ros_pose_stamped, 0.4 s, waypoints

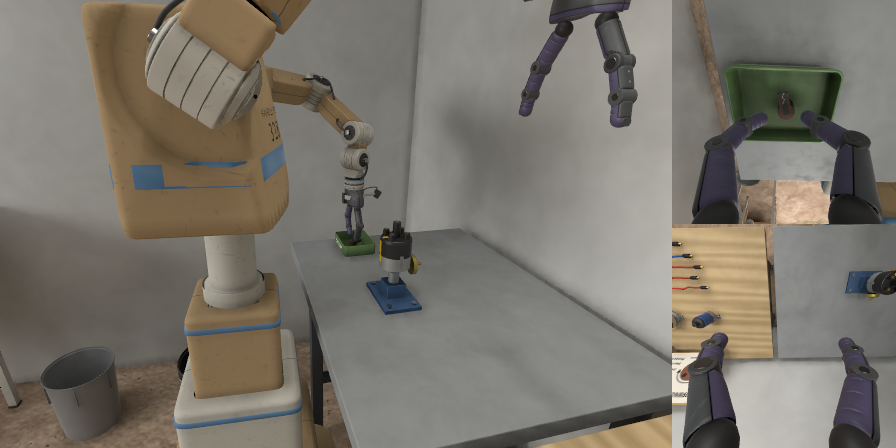R 441 -320 460, 0 0 -100, 0 100 0, 126, tips 0 -74 146, 0 74 147. L 341 343 51, 0 -1 -100, 13 -99 1, 38, tips 0 28 145, 0 -27 146. Base. Camera 87 -731 483, 17 92 -34, 98 -18 1
right_pose: {position: {x: 0.4407, y: -0.3205, z: 0.4604}, orientation: {x: 0.000, y: -1.000, z: 0.000, w: 0.001}}
right_gripper: {position: 0.1261}
right_thumb: {thumb_x: 0.0000, thumb_y: -0.0744, thumb_z: 0.1461}
right_index: {index_x: 0.0000, index_y: 0.0736, index_z: 0.1467}
left_pose: {position: {x: 0.3407, y: 0.3431, z: 0.0505}, orientation: {x: 0.998, y: 0.067, z: 0.001, w: 0.003}}
left_gripper: {position: 0.0381}
left_thumb: {thumb_x: 0.0000, thumb_y: 0.0277, thumb_z: 0.1454}
left_index: {index_x: 0.0000, index_y: -0.0270, index_z: 0.1463}
base: {forward: 0.0000, left: 0.0000, turn_left: 0.000}

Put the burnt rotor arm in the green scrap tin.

right_pose: {position: {x: 0.4406, y: -0.3210, z: 0.4605}, orientation: {x: 0.000, y: -1.000, z: -0.001, w: 0.000}}
left_pose: {position: {x: 0.3403, y: 0.3437, z: 0.1328}, orientation: {x: 0.998, y: 0.066, z: 0.000, w: 0.002}}
left_gripper: {position: 0.0378}
left_thumb: {thumb_x: 0.0000, thumb_y: 0.0275, thumb_z: 0.1454}
left_index: {index_x: 0.0000, index_y: -0.0281, index_z: 0.1463}
base: {forward: 0.0004, left: -0.0001, turn_left: 0.000}
